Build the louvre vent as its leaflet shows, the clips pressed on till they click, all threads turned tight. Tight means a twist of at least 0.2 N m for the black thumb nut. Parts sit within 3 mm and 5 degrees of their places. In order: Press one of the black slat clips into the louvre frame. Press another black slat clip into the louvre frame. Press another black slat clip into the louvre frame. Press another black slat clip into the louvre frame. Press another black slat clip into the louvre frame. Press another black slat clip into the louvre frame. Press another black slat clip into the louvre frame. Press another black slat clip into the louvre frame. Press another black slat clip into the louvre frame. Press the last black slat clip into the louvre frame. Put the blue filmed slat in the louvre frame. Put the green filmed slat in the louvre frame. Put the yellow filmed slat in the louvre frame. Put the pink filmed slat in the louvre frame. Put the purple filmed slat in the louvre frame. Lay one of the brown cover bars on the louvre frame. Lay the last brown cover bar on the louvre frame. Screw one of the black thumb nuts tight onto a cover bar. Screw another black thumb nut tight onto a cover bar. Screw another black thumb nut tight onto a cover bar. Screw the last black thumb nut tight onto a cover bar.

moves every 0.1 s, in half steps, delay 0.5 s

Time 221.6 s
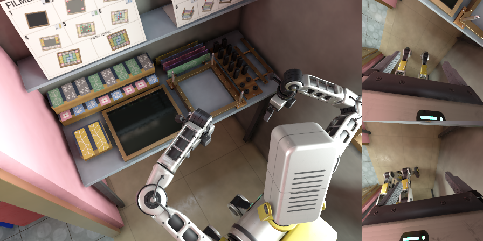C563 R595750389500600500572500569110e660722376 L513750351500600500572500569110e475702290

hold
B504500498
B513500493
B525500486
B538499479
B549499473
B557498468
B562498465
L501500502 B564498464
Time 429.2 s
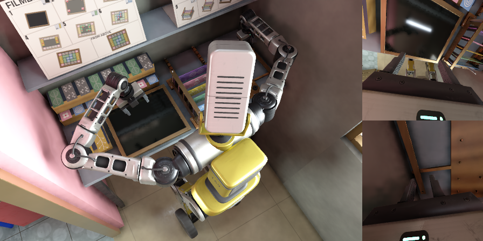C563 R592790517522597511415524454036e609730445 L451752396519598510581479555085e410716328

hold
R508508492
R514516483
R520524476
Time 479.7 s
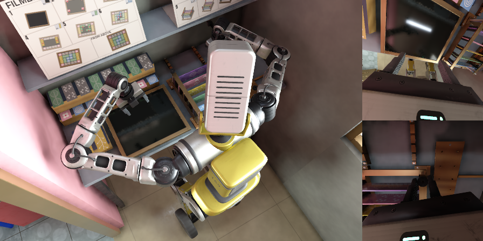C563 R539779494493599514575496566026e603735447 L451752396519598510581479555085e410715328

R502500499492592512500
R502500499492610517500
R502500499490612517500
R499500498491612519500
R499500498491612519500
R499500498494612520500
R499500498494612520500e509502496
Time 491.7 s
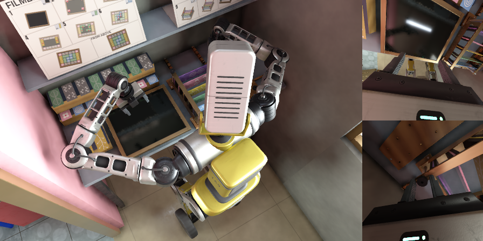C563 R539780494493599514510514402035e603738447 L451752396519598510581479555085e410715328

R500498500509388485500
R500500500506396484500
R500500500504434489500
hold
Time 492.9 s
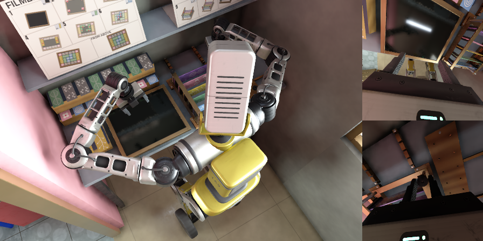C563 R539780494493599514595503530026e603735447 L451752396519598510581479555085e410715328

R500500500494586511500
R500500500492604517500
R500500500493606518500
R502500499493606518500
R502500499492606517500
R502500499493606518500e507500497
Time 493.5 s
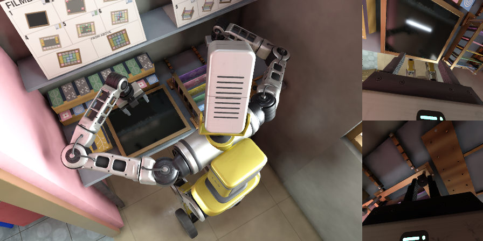C563 R539780494494599514599505509026e603736447 L451752396519598510581479555085e410715328

R502500499495606518500
R502500499494606516500
R501500497494606516500
R501500497494606516500
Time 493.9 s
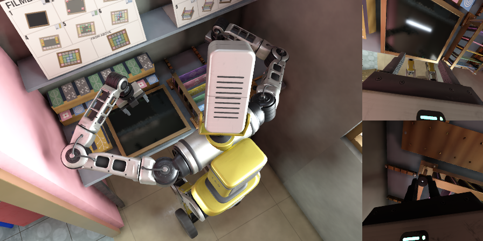C563 R539780494494599514576513437025e602737447 L451752396519598510581479555085e410715328

R501500497494604516500
R501500497493604514500
R501500497491606515500
R499500498491606515500
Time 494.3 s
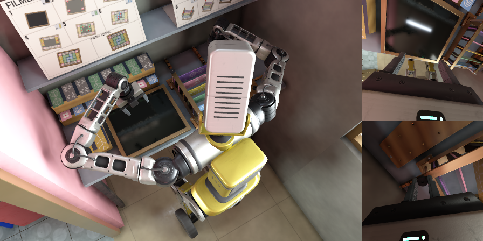C563 R539780494493599513508514401025e602738447 L451752396519598510581479555085e410715328

R499500498491606515500
R499500498491606515500
R499500498490606517500
R499500498491606519500
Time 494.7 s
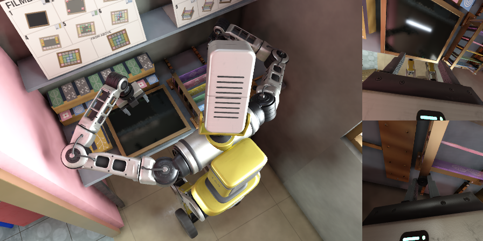C563 R539780494493599514444508418025e602739447 L451752396519598510581479555085e410715328

R497498499493608518500
R497498499493608518500
R498498501495602518500
R500498500497568512500
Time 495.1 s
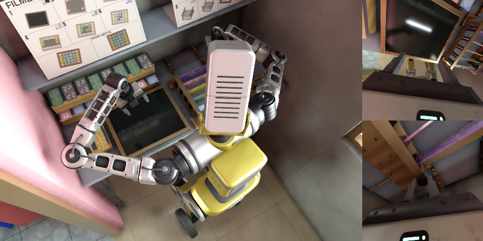C563 R539780494495599514401496491024e601741447 L451752396519598510581479555085e410715328

R500498500498528505500
hold
hold
hold
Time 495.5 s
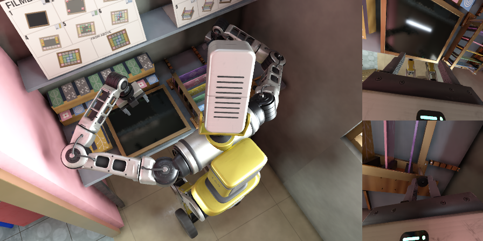C563 R539780493494599513422487562027e600743447 L451752396519598510581479555085e410715328

R500498500501502502513
hold
hold
R500502500500500500500
hold
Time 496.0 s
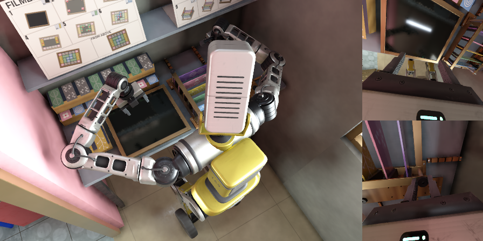C563 R539780493493599513437485576027e600744446 L451752396519598510581479555085e410715328

hold
R500500500
hold
hold
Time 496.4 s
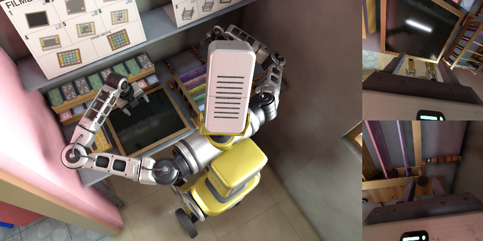C563 R539780493493599514437485577040e600744446 L451752396519598510581479555085e410715328

R505484496501480497500
R510472489502458495500
R523470477502434490500
R536478462502414486500
R548492450502402486500
R554504444501396487500
R558510442501394487500
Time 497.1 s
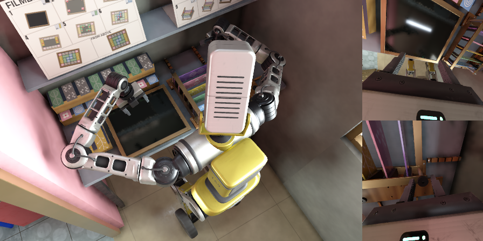C563 R539779493493599513433485573040e601743446 L451752396519598510581479555085e410715328

R557512440499396487500
R559512439499396487500
R559512439498394490500
R559512439498394490500
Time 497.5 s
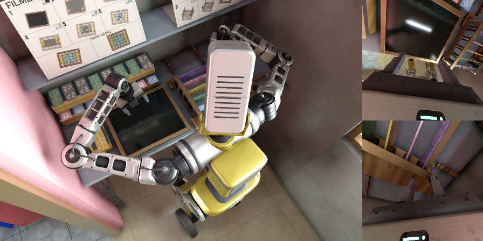C563 R545774487494599512406490532040e609739444 L451752396519598510581479555085e410715328

R559512439498396490500
R557512440497396493500
R555514441495394493500e543444439
R553524446496394495500e530454445
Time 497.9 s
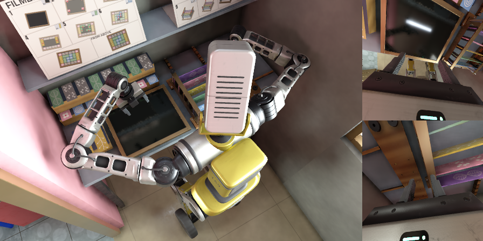C563 R557776475496600508410500457040e623733435 L451752396519598510581479555085e410715328

R547534453496394495500
R537552464497398497500
R524564474497408497500
R511558486499430498500
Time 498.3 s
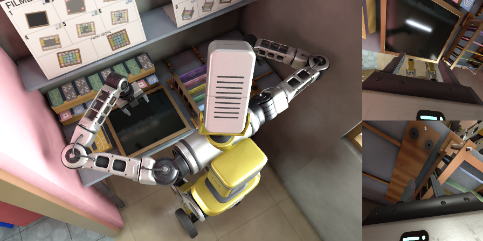C563 R571779460498600504475504403040e635721423 L451752396519598510581479555085e410715328

R504544494500454500500
R502524499500478500500
hold
hold
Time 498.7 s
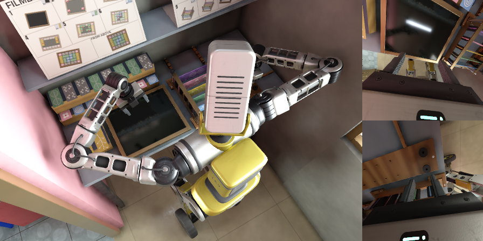C563 R581787450500600501549501413040e640713413 L451752396519598510581479555085e410715328

R500500500
R500502500
R500514500
R500524500
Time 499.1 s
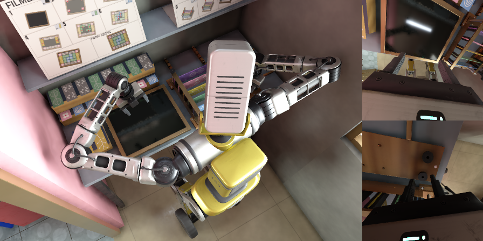C563 R582796448500600500578500437040e640713414 L451752396519598510581479555085e410715328

R500528500
R503526501
R502516499
hold
hold
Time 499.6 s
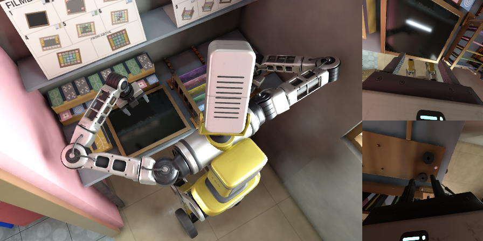C563 R582798448500600500578500437040e639714415 L451752396519598510581479555085e410715328

R498498501500500500461
hold
R500500500
hold
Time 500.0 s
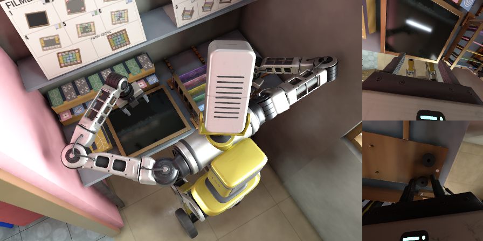C563 R583803448500600500578500437040e639715417 L451752396519598510581479555085e410715328

hold
hold
R500480500500486500500
R500456500500468500500
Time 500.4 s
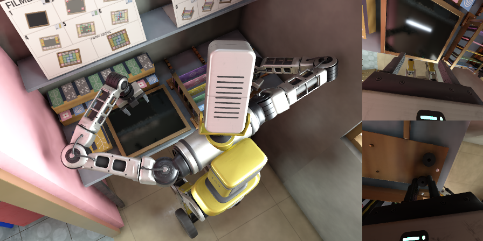C563 R582803448500600500578500437025e639715417 L451752396519598510581479555085e410715328

R498428501500448500500
R492410497500430500500
R473406488500414500500
R454416479500404500500
R429442468497402499500
R412466460497406499500
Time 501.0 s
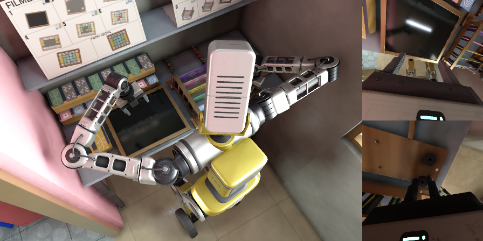C563 R582798448500600500584500446025e639713415 L451752396519598510581479555085e410715328

R402486456500412500500
R401494454500418500500
R401498449500420500500e397594593
R402500447500422500500e388574584
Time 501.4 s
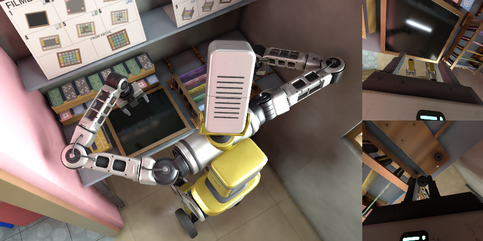C563 R577779446500600501600500503025e640711412 L451752396519598510581479555085e410715328

R407498443500422500500e379540573
R411498436498420501500e379504562
R415498430498420501500e379478553
R421500425501422502500e378470541
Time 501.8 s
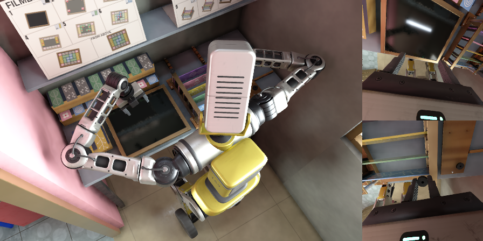C563 R558775436500600500577500564025e629729430 L451752396518598510581479555085e410715328

R428500425501424502500e379474529
R436504430498428501500e389478516
R453510448498442501500e417480504
R473512468498458501500e452488499
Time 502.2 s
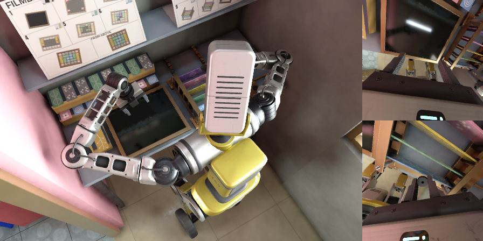C563 R538774424500600500528500596025e603738447 L451752396518598510581479555085e410715328

R487510486498478501500e479502498
R496504495
hold
hold
